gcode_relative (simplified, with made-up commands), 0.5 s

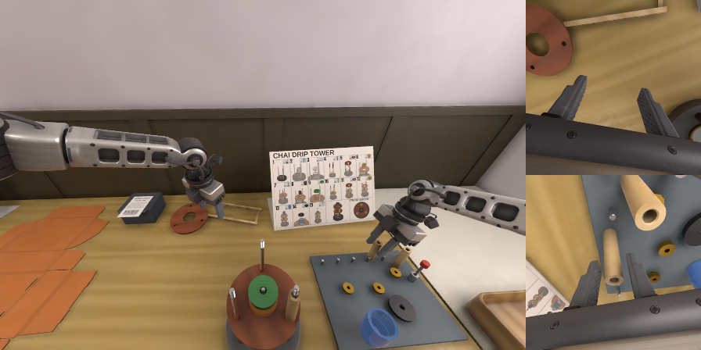R 524 -249 75, -14 31 -94, -91 -42 0, 34. L 483 260 163, 14 0 -99, -35 -94 -5, 67. Base. Camera 127 19 550, 82 18 -54, 21 -98 0

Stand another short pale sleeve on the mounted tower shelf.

T1 G91 G1 X0.3 Y0.5 Z-3.5 A0.0 B0.0 C0.5 S12.0
